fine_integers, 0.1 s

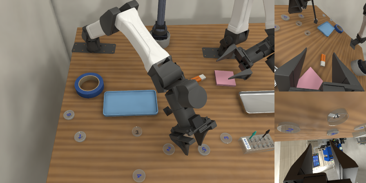R 549 102 42, 59 47 -66, -62 78 0, 53. L 272 230 116, 36 -83 -42, -81 -50 31, 75. Camera 862 -50 702, -62 -4 -78, -6 100 0
54906,10151,4245,-7589,21836,3476,5317,27183,23005,11556,19814,-8544,10090,7500

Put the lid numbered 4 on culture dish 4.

57140,6101,5739,-6880,21292,3372,5317,27170,23001,11557,19812,-8546,10089,7500
